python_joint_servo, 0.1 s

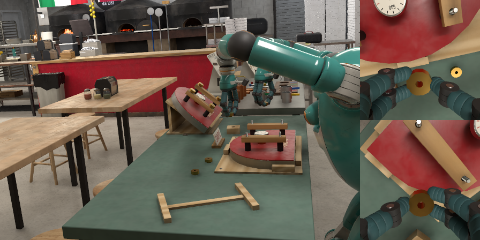R joints 98 83 -51 134 -70 97 -153, 350 -216 169, 1 0 -100, 64 77 0, 18, tips 0 -19 145, 12 17 147, -12 17 146. L joints 133 37 -91 88 -65 82 150, 470 -34 169, 0 0 -100, 27 96 0, 18, tips 0 19 145, 12 -17 146, -12 -16 146. Torso joints 421. Base. Camera 191 1558 522, 28 -93 -22, -96 -27 -8
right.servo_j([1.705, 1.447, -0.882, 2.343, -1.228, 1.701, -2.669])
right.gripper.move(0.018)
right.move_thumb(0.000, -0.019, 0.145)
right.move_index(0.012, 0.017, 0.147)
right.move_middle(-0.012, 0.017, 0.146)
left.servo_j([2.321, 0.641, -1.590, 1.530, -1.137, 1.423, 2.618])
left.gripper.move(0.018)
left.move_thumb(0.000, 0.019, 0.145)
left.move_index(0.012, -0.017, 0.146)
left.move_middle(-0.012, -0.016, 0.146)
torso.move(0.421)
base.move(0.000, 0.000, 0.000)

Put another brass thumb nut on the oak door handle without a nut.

right.servo_j([1.708, 1.444, -0.882, 2.344, -1.227, 1.703, -2.663])
right.gripper.move(0.004)
right.move_thumb(0.000, 0.001, 0.137)
right.move_index(0.012, -0.001, 0.140)
right.move_middle(-0.012, 0.002, 0.141)
left.servo_j([2.321, 0.645, -1.589, 1.536, -1.138, 1.421, 2.619])
left.gripper.move(0.003)
left.move_thumb(0.000, -0.002, 0.136)
left.move_index(0.012, -0.001, 0.140)
left.move_middle(-0.012, -0.001, 0.140)
base.move(-0.001, 0.001, 0.000)
